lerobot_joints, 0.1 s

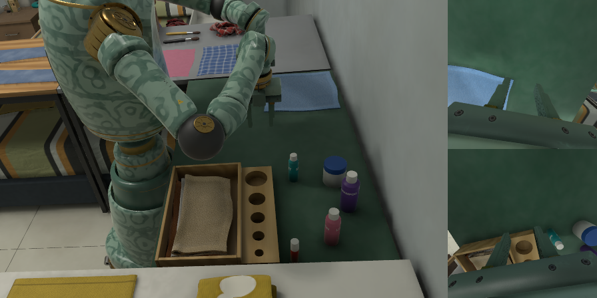R joints 55 53 -55 125 115 -129 28, 390 -238 903, 0 0 -100, 99 -16 0, 45. L joints 72 5 -75 94 110 -129 30, 415 -40 898, -1 0 -100, -99 16 0, 45. Torso joints 310. Base. Camera 259 -1116 1537, 2 78 -63, 99 -11 -10
{"right_j1.pos": 55.3, "right_j2.pos": 52.9, "right_j3.pos": -55.2, "right_j4.pos": 125.4, "right_j5.pos": 115.0, "right_j6.pos": -128.6, "right_j7.pos": 27.8, "right_grip.pos": 41, "left_j1.pos": 71.6, "left_j2.pos": 4.7, "left_j3.pos": -75.4, "left_j4.pos": 94.1, "left_j5.pos": 110.2, "left_j6.pos": -128.7, "left_j7.pos": 29.9, "left_grip.pos": 41, "t1.pos": 309.6, "forward.pos": 0.0, "left.pos": 0.0, "turn_left.pos": 0.0}

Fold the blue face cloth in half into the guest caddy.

{"right_j1.pos": 59.3, "right_j2.pos": 44.4, "right_j3.pos": -58.8, "right_j4.pos": 119.0, "right_j5.pos": 114.5, "right_j6.pos": -130.9, "right_j7.pos": 31.0, "right_grip.pos": 41, "left_j1.pos": 70.0, "left_j2.pos": 9.6, "left_j3.pos": -71.7, "left_j4.pos": 94.0, "left_j5.pos": 109.7, "left_j6.pos": -130.1, "left_j7.pos": 24.3, "left_grip.pos": 41, "t1.pos": 310.1, "forward.pos": 0.0, "left.pos": -0.1, "turn_left.pos": 0.0}
